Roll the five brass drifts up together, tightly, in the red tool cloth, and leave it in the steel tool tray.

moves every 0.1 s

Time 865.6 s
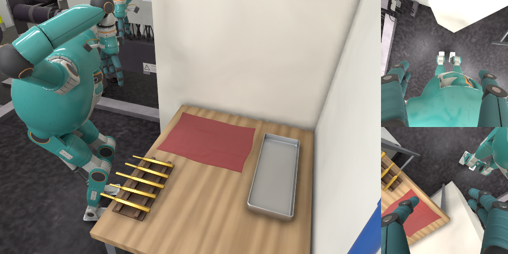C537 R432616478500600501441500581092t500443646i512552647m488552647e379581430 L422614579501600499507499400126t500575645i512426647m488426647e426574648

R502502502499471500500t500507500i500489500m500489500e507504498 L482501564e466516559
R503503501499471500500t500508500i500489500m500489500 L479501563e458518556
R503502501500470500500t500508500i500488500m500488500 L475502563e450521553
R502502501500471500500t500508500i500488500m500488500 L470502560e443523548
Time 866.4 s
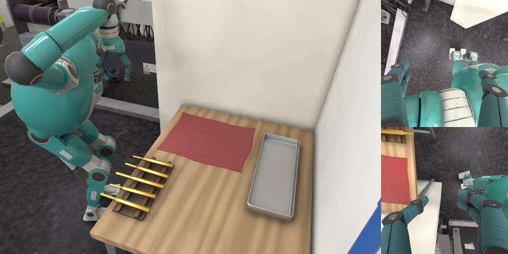C537 R433617479500600501403500522052t500462646i512531647m488531647e386586427 L402616622501600499507499400126t500575645i512426647m488426647e386591687

R502501499500499500500t500503499i500495499m500495499 L496500505
R501500500499498500500t500510498i500490498m500490498 L495500506
R499500501499498500500t500502500i500498500m500498500 L495500507
R499500501500498500500t500510498i500495499m500495499 L495500507
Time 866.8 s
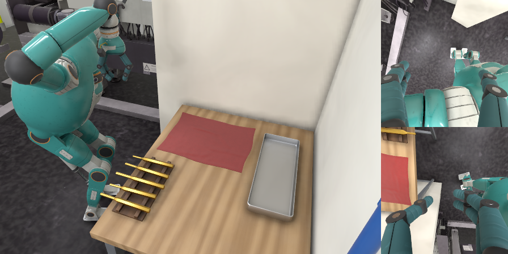C537 R434617479500600500402500520038t500470645i512525646m488525646e386585428 L400616625501600500507500400126t500575645i512426647m488426647e382593688

Rt500500501i500505501m500505501 L496500506
R501500499500498500500 L496500506
R501500500500498500500 L495500506
R500500500500498500500 L496501506499500500500
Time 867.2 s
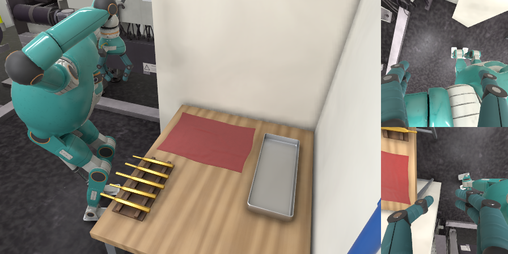C537 R434617479500600500401500517041t500470646i512528647m488528647e386585428 L398616628501600500507500400126t500575645i512426647m488426647e378594689

R500500500500498500500 L496501506
R500500500500498500500 L495501506e485504500
R500500500500498500500 L495500506e483500500
L495501508e479499498
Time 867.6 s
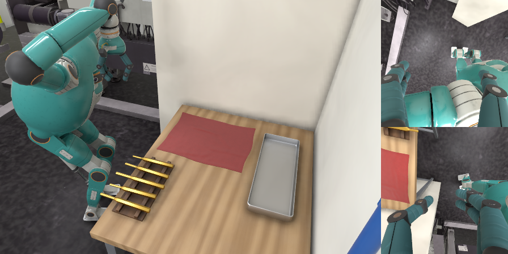C537 R434617479500600500401500514042t500470646i512529647m488529647e386585428 L396616631500600499507499400126t500575645i512426647m488426647e372596690

R500501500500498500500 L495500507e478499499
L491500512e463500497
L484501522e434501489
L483502522e436501484
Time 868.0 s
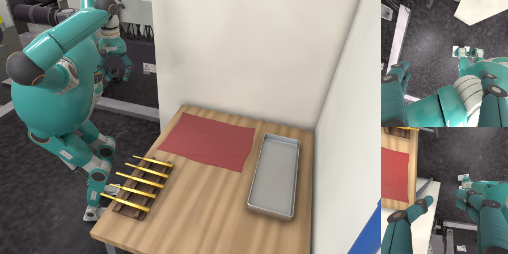C537 R434618479500600500401500512042t500470646i512529647m488529647e386585427 L391617638500600499507499400126t500575645i512426647m488426647e353596688

Le469500491
L499500502
hold
hold
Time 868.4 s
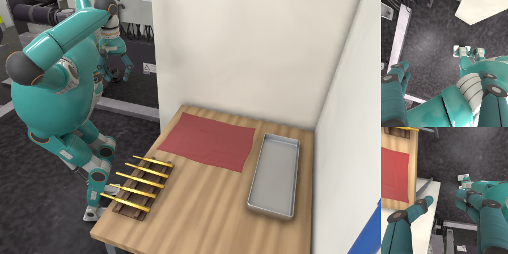C537 R434618479500600500401500512042t500470646i512529647m488529647e386585427 L390617639500600499507499400126t500575645i512426647m488426647e345596686

hold
R500500500500499500500
R501501499501498500500
R502502498502497500500e500505498
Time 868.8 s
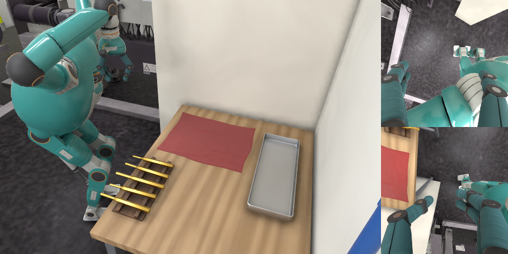C537 R434618478500600501401500510042t500470646i512529647m488529647e387586427 L390617639501600499507499400126t500575645i512426647m488426647e345596686

R503503498503496500500e499505497
R503503498503495499500e501507496
R504505498503493499500e502509495
R505507499504491500500e504511495
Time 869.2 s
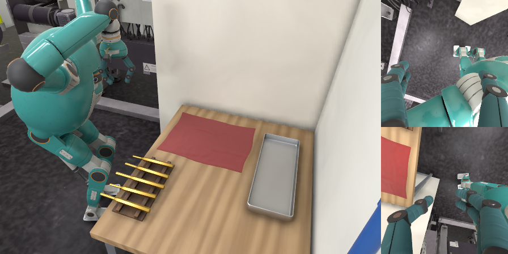C537 R436619478501600505400501502042t500470646i512529647m488529647e387589425 L390617639501600499507499400126t500575645i512426647m488426647e345596686

R506507500504490499500e506513494
R506507501504489499500e507513494
R507508503505487499500e509513495
R508509505505485499500e512514496
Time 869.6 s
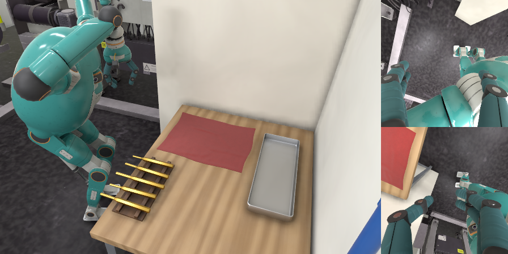C537 R438623479500599512401502485042t500470646i512529647m488529647e390595423 L390617639501600499507499400126t500575645i512426647m488426647e345596686

R508508507504484499500
R509508510503482498500
R509508512503481498500e518509501
R509508514502481498500e518505503
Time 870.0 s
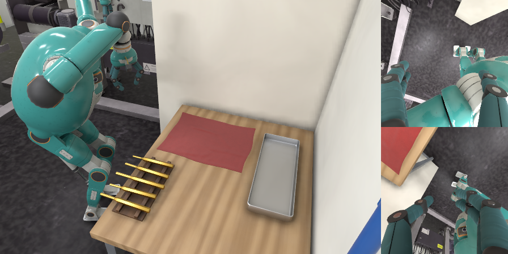C537 R442626483498598518409506459042t500470646i512529647m488529647e398600422 L390617639500600499507499400126t500575645i512426647m488426647e345596686

R508507516501480497500e520504505
R507506518501479497500e521502507
R507505518500479498500e520498508
R506504518499480497500e520496510
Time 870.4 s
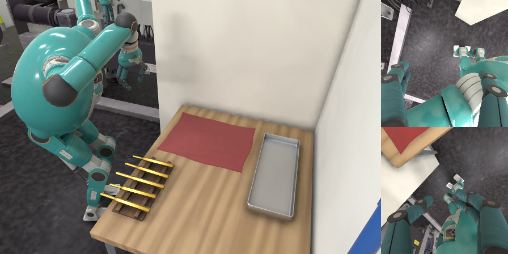C537 R446629492496598517430509430042t500470646i512529647m488529647e407601425 L390617639500600499507499400126t500575645i512426647m488426647e345596686

R505503518498481497500e518494510
R504503517497481497500e517492511
R503502515496482497500e515490511
R503501513496483497500e513490511
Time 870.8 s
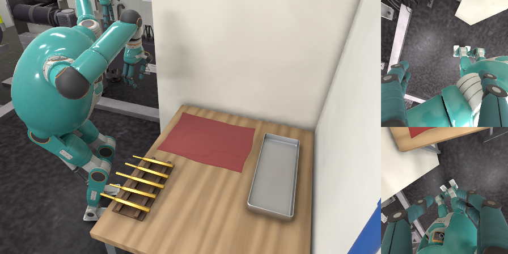C537 R448630499497599510453508412042t500470646i512529647m488529647e415598430 L390617639500600499507499400126t500575645i512426647m488426647e345596686

R502500512496485497500e510489510
R501500511496487498500e509489510
R501500509496489498500e507489509
R501500507496490498500e505490508
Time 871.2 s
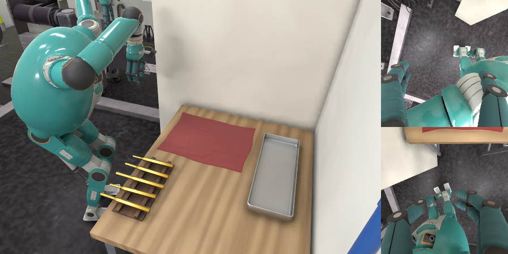C537 R448630503499600503471503404042t500470646i512529647m488529647e419593434 L390617639500600499507499400126t500575645i512426647m488426647e345596686

R501499505497492498500e503492506
R501499504498494499500e502493505
R500500502499496499500e501496503
R500500501499498500500
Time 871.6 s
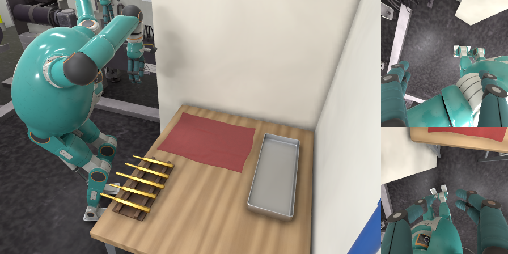C537 R448630504500600500480500402042t500470646i512529647m488529647e420590437 L390617639500600499507499400126t500575645i512426647m488426647e346596686

hold
hold
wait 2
B501497499
B502494498
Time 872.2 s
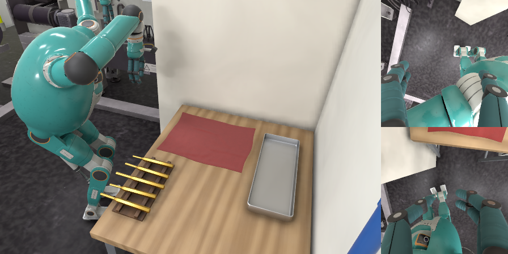C537 R448630504500600500480500402042t500470646i512529647m488529647e421590437 L390617639501600499507499400126t500575645i512426647m488426647e346596685

B502491498
B503487497
B504484496
B505482495
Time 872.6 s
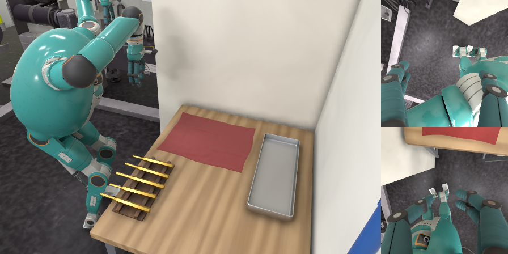C537 R449630499500600500479500402042t500470646i512529647m488529647e421590431 L392617634501600499506499400126t500575645i512426647m488426647e349596680

B506480495
B507477495
B507474494
B507472493
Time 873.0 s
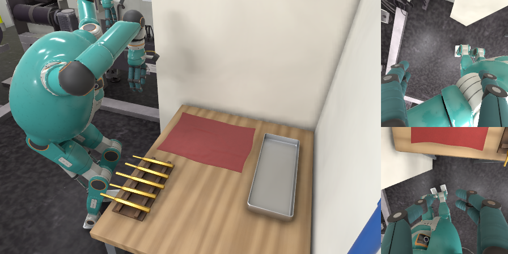C537 R452630486500600500477500403042t500470646i512529647m488529647e422590419 L397617623500600499504499400126t500575645i512426647m488426647e354596670

B508470492
B509468492
B509466491
B509464491
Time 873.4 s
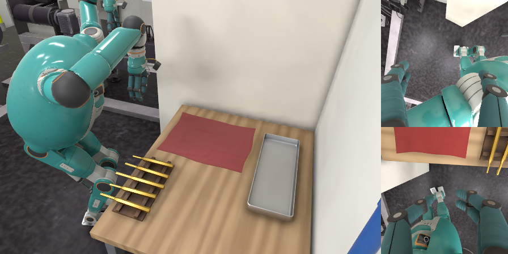C537 R455630470500600500475500403042t500470646i512529647m488529647e423590404 L404617607500600499501499400126t500575645i512426647m488426647e362596656

B510463491
B510463491
B510463490
B510462490
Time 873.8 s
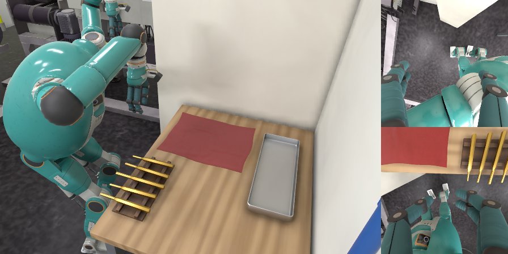C537 R458630450500600500472500404042t500470646i512529647m488529647e424590385 L411617589500600499498499400126t500575645i512426647m488426647e370596640

B510461491
B510461491
B510462490
R500500501 B510463490
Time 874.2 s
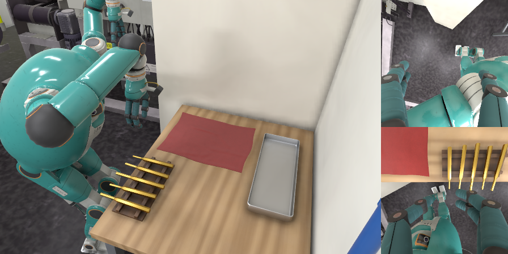C537 R460630430500600500469500405042t500470646i512529647m488529647e425590366 L417617570500600499495499400126t500575645i512426647m488426647e378596622

B510463491
B510464491
B509466491
B509467492
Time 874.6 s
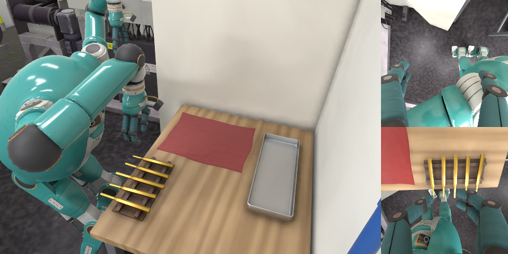C537 R461630413500600500467500406042t500470646i512529647m488529647e424590349 L422617555500600499493499400126t500575645i512426647m488426647e385596606

B508469493
B508471493
B507473493
B506475493
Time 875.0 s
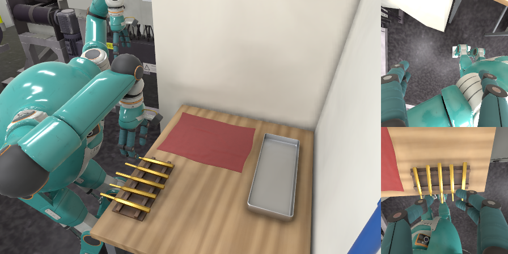C537 R462630398500600500464500407042t500470646i512529647m488529647e424590334 L426617540500600499491499400126t500575645i512426647m488426647e390596592

B506478494
B506481495
B505484496
B503487497
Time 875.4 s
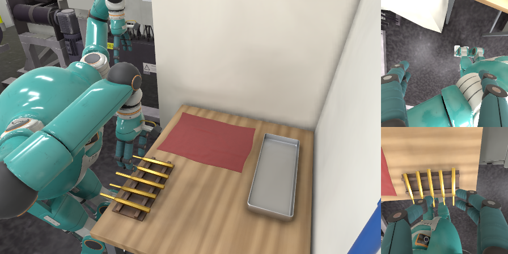C537 R463630386500600500463500407042t500470646i512529647m488529647e423590325 L429617529500600499489499401126t500575645i512426647m488426647e394596583

B502489498
B502492498
hold
hold
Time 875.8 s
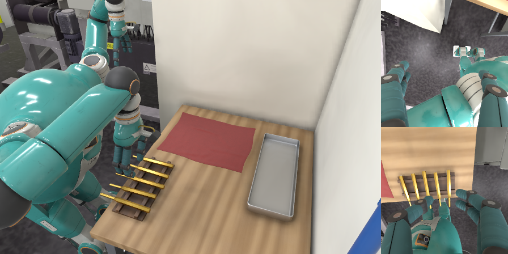C537 R463630381500600500462500407042t500470646i512529647m488529647e423590321 L430617525500600499488499401126t500575645i512426647m488426647e395596579

hold
hold
hold
hold
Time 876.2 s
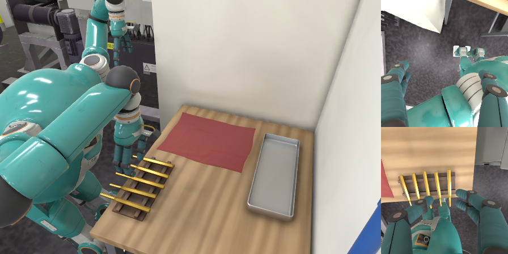C537 R463630382500600500462500407042t500470646i512529647m488529647e423590321 L430617525500600499488499401126t500575645i512426647m488426647e395596579

hold
hold
R499510498t500505500i500495500m500495500
R498521495t500507498i500495499m500495499
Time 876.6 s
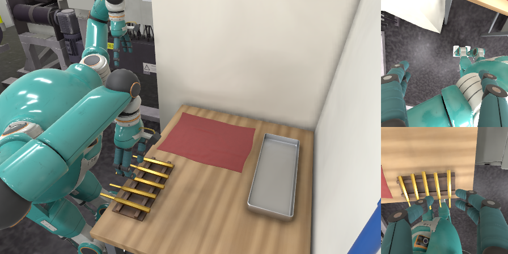C537 R463632382500600500462500407041t500471646i512528647m488528647e423591320 L430617525500600499488499401126t500575645i512426647m488426647e395596579

R497530493t500503500i500497500m500497500
R496536493t500506499i500495499m500495499
R497539494t500512497i500491498m500491498
R498537496t500503500i500498500m500498500
